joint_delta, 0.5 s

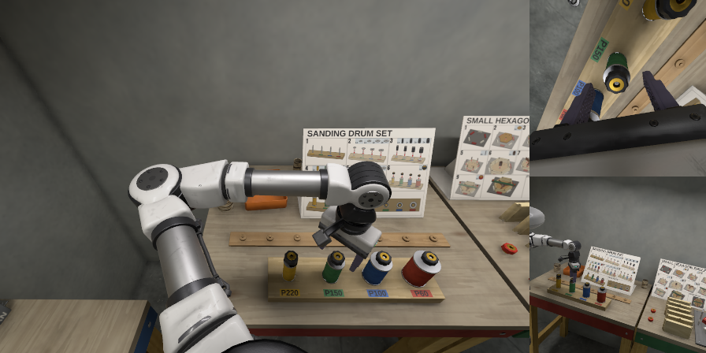R joints -36 92 83 133 83 94 127, 542 -174 137, 0 0 -100, 70 72 0, 70. Torso joints 674. Base. Head 0 41. Camera 254 0 633, 75 0 -66, 0 -100 0

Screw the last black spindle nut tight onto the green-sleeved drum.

R500587383483358528485500 B500500500 E500500
